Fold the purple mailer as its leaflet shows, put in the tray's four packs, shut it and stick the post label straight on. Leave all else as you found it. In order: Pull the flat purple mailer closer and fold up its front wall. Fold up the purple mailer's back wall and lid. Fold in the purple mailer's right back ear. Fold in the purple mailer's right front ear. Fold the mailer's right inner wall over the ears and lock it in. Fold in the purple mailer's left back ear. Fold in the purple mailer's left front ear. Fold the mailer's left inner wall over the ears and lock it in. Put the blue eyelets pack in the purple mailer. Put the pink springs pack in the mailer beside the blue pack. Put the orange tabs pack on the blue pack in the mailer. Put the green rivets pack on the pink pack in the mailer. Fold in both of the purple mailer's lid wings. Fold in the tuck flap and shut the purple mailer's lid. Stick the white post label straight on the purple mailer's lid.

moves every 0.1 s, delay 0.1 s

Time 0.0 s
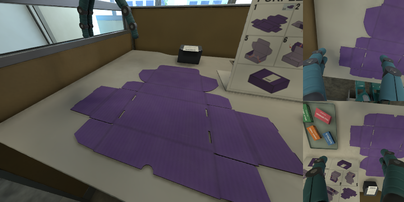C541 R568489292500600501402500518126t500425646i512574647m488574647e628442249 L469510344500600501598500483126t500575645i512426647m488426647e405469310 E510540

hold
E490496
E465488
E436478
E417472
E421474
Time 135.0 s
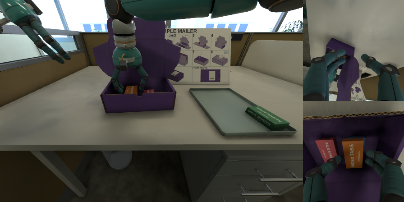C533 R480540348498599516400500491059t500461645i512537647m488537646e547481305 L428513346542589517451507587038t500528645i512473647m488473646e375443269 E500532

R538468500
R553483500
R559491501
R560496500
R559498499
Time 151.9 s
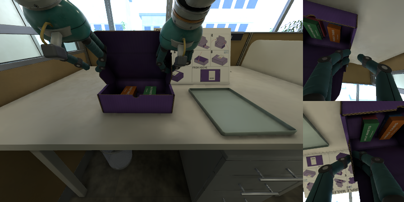C533 R514521340495576565400492501000t500489644i512502644m488505645e591478299 L455516329494578562401504486023t500522645i512482647m488480646e399426286 E500532

L461501500487505486500t500525500i500472500m500474501e438520445
L474501500486502476500m500484501e451522448
L486500501486499472500e468518460
Ri500484490 L493500502487497472500e479517472
L495500503488496474500i500499500e486517482
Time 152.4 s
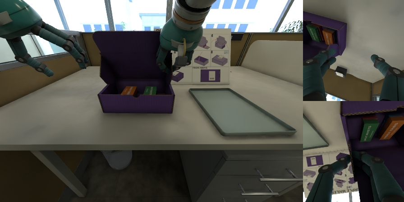C533 R514521340495576565400492501000t500489644i512502644m488505645e592478299 L439517328524588542405530490088t500553646i512448647m488448647e373434261 E500532

L496501503487497475500e490518490
L499501503486497476500e493518497
L502502505485497476500
L508504509482496476500
Re500502499 L514506514478495475500e506525526
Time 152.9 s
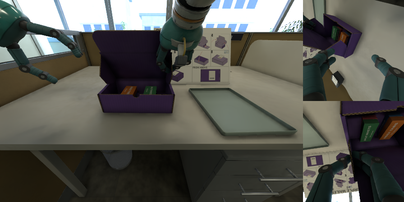C533 R514521340495576565400492501000t500489644i512502644m488505645e592478299 L438517330560576524430565471089t500554646i512447647m488448647e368443256 E500532

L521508518476494476500e510535531
Rt500516492i500483489m500493497 L525511521474494477500e513542532
L525511520475495480500e516548531
L521510517478497484500e516547523
L511505510488498491500e509528510
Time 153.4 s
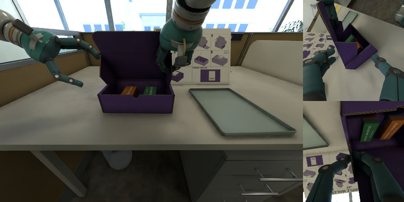C533 R514521340495576565400492501000t500489644i512502643m488505645e592478299 L449521339587549502464566435089t500554646i512447647m488448647e374463273 E500532

L504502503496499497500
hold
hold
hold
Rt500516493i500482489m500493498
L506502502
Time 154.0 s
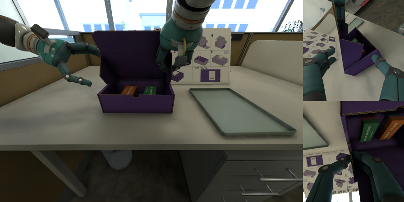C533 R514521340495576565400492501000t500489644i512502643m488505645e592478299 L452522341591542499470561427089t500554646i512447647m488448647e377471276 E500532

L517504504499499500500e505509505
L525505504e507513506
L525504501e506513505
L521503500e505510504
Ri500481488 L515502500e504508503
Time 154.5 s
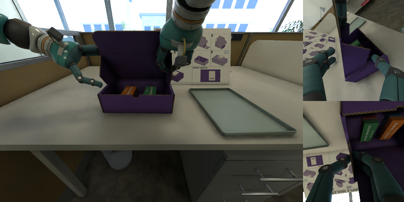C533 R514521340495576565400492501000t500489644i512502643m488505645e592478299 L462523342591542499471561426089t500554646i512447647m488448647e379475278 E500532

L509501501e503505502
Le501503501
hold
L500500500
hold
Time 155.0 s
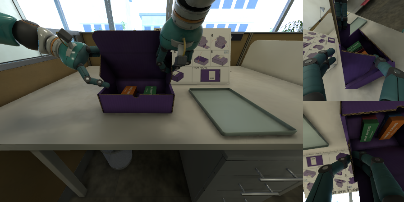C533 R514521340495576565400492501000t500489644i512502643m488505645e592478299 L466524342591542499471561426089t500554646i512447647m488448647e381478279 E500532

R501505500500500500500 L500501500501501500500t500494500i500504500m500505500
R501507498503500500500 L500504498503502500500
R501509497505500500500 L500508495507503500500i500504500e498511495
R501510497506500500500 L500509493511505500500i500504500m500505500e497516492
R500510497506500500500 L500510494509504500500i500505500e498515493
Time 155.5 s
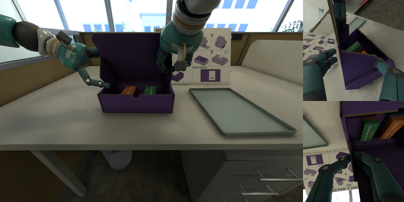C533 R514522340495572569400492500000t500489644i512502643m488505645e592480298 L466525341591542499469565430081t500549646i512451647m488452647e380480278 E500532

R501509498505500499500 L500509497504502500500t500499500e500512496
R501508499504500499500 L500509500t500498500i500499500m500502500e502510498
R501506500 L500511500i500503500m500503500e502511499
L500512501t500493500i500510500m500510500
R501504501 L500511501501500500500t500488499i500515499m500515499
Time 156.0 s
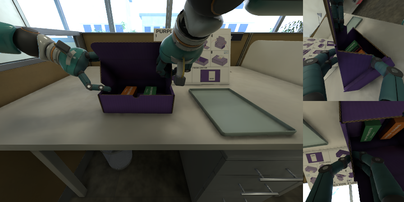C533 R514525338495565576400492500000t500489644i512502643m488505645e591483298 L466528340591542499466570437072t500543646i512452647m488455647e380485276 E500532

Re501497500 Lt500495500i500510500m500510500
R501503502499500500500 Lt500502500i500506500m500507500
Rt500515494i500480487m500494498 Lt500506500i500504500m500505500
Lt500508500i500503500m500503500
Rt500508497i500490494m500497499 Lt500510500i500501500m500502500
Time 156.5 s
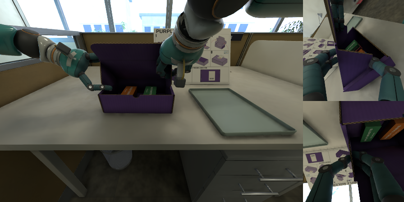C533 R514525338495564576400492499000t500489645i512502643m488505646e591483298 L466529340591542499467571437065t500537645i512454647m488456647e380486276 E500532

Rt500500499i500499500m500499500 L499508500m500501500e501507499
Rt500498500i500501500m500501500 Lt500510501e501508498
Rt500497500i500502500m500503500 Li500501500m500501500
Rt500497500i500503500m500504500 Li500500501
Rt500492500i500511501m500512500 Lt500509500m500499500
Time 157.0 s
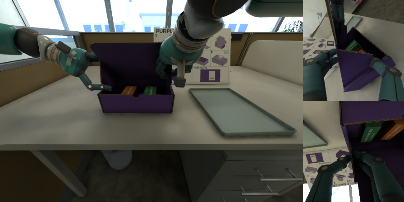C533 R514525338495565576400492499002t500486645i512504644m488506646e591483298 L466528340591542499466570437068t500539646i512453647m488455647e380487276 E500532

Rt500486500i500520501m500518500 Li500499500
Rt500490501i500519502 Li500501500
Rm500510501 Lt500510500m500501500
Rt500498500
R501501499t500499500 Li500501500
